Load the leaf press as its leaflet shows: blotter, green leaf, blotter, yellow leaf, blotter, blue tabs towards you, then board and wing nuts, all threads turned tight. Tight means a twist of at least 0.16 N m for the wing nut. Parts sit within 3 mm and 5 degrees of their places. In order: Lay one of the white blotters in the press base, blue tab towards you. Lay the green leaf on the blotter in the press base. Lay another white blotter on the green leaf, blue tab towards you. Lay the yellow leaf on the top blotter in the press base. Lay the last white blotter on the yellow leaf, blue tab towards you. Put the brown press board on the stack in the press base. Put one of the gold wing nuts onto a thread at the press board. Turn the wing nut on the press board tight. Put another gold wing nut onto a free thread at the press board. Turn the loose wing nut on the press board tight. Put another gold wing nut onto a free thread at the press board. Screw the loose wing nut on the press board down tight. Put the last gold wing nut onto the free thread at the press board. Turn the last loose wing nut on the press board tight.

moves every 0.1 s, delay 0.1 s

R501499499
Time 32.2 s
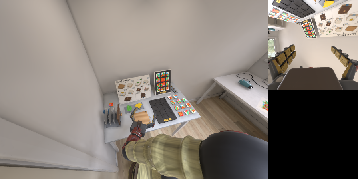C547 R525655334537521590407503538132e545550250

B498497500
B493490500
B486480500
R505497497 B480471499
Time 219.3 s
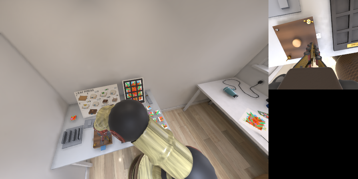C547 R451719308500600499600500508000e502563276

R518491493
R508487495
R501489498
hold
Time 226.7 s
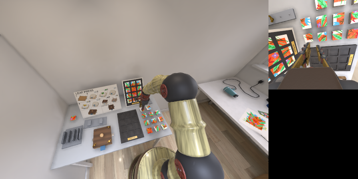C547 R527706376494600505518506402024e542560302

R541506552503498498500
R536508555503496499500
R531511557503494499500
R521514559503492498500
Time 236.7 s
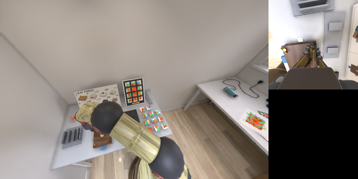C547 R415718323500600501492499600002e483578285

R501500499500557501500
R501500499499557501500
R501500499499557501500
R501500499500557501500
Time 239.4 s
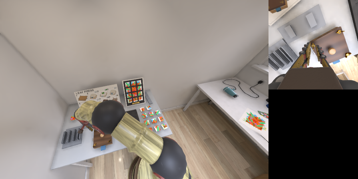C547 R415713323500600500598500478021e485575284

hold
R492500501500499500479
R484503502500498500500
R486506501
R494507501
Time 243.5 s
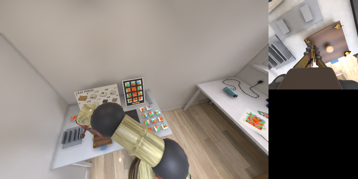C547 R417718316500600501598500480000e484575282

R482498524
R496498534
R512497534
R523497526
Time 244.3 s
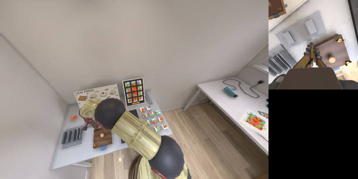C547 R419718328499600500598501480000e486577287

R501488498
R500495500
hold
hold
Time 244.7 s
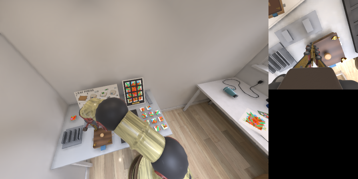C547 R421715328500600500598500480000e487574287

R500498497500490500525
R499497496501478500500
R497498495501464500500
R495498494501453500500
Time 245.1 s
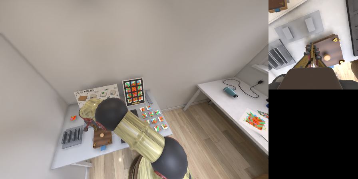C547 R420715327500600500600500495000e487574286

R494499493501448499500
R493498493501447499500
R494498494500447499500
R495499495500449500500
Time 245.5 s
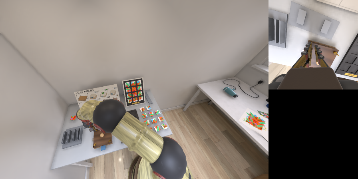C547 R417715325500600501578499562015e485575285

R496504495500461500500
R498508496500475500500
R499509498500487500500
R500507499
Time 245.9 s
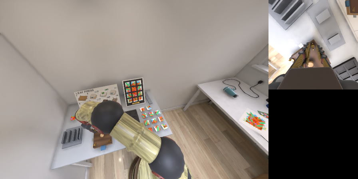C547 R415717323500600500531500595025e483577285

hold
hold
hold
hold
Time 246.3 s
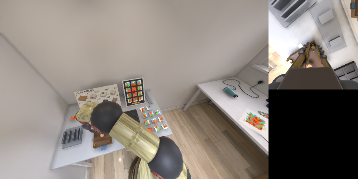C547 R415719323500600500527500596025e483578285

R501499499501503500475
R501499499500509500500
R501498499500527501500
R501497500500545501500
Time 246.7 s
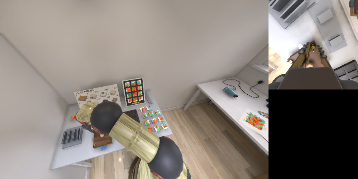C547 R415719323500600500533500594025e483578285

R502498499500554501500
R501498499499556501500
R501498499499557501500
R501498499499557500500
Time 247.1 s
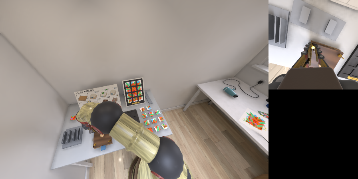C547 R415719323500600500587500549011e483578285

R501498499500557500500
R501498499500555501500
R501498499500545501500
R501498500500535501500
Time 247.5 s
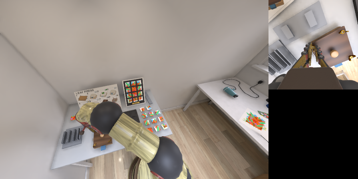C547 R415719323501600500595500469010e483578285

R501498500500529501500
R501498500500528501500
R501498500500529501500
R501498500500529501500
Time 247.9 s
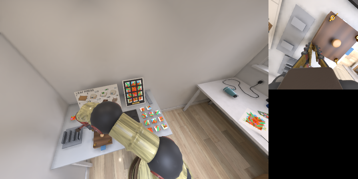C547 R415719323501600500570500429010e483578285

R501498500500529501500
R501498500500528501500
R501498500500521501500
R501498499500495500500
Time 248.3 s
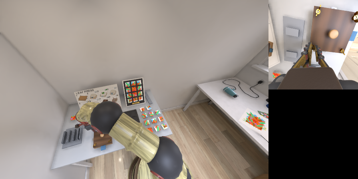C547 R415719323500600500537500407011e483578286

hold
hold
hold
hold
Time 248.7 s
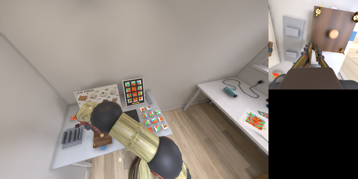C547 R415719323500600499541499409011e482578286

R501498499501501500529
hold
hold
R501497499501502500500
R502494499501501501500
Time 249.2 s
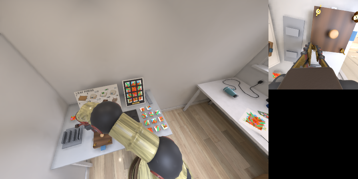C547 R415719323500600500541499409016e482578285

R502489498502499502500
R505475497506499508500
R508461494510500515500
R514454490513500520500
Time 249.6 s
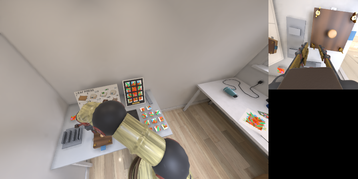C547 R417713322493600506541508409040e488573282

R517455488514500522500
R517461490512500520500
R513471492509500515500
R508482495506500510500
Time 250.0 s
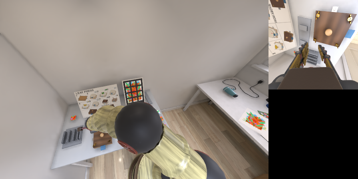C547 R422696319464590524534536413040e507557270

R503492497
R501496498
hold
hold
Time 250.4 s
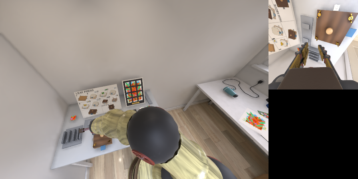C547 R423693318458587527531542415040e515556266

hold
hold
R502498499
R502498499
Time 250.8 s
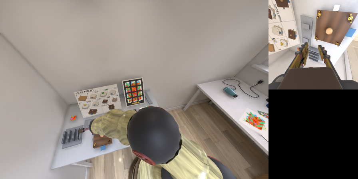C547 R423693318458587527532542415040e515556266

hold
hold
hold
hold
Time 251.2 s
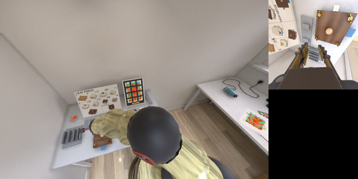C547 R423693318458587527532542415040e516556266

hold
hold
hold
hold
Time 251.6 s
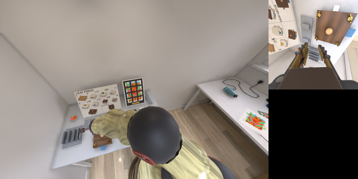C547 R423693318458587527532542415040e516556266

done
